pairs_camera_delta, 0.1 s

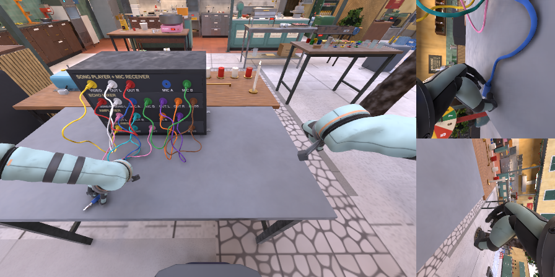R 332 11 441, 52 54 66, -4 -75 66, 14, tips 14 21 90, 15 58 91, 5 37 62. L -405 224 504, -31 90 30, 86 40 -32, 14, tips 15 -21 91, 14 -58 92, 5 -36 62. Base. Head 0 35. Camera 519, 0 -70 -71

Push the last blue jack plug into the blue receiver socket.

R: position x=+0 y=+0 z=+0 grip=+1 thumb thumb_x=+0 thumb_y=+0 thumb_z=+0 index index_x=+0 index_y=+0 index_z=+0 middle middle_x=+0 middle_y=+0 middle_z=+0 | L: position x=+0 y=+0 z=+0 rotation rx=+0.1 ry=+0.1 rz=+0.0 grip=-3 thumb thumb_x=+0 thumb_y=-3 thumb_z=+0 index index_x=+1 index_y=+3 index_z=+0 middle middle_x=+0 middle_y=+0 middle_z=+0 | base forward=+0 left=+0 turn_left=+0.0 | head pan=-0.1 tilt=+0.0
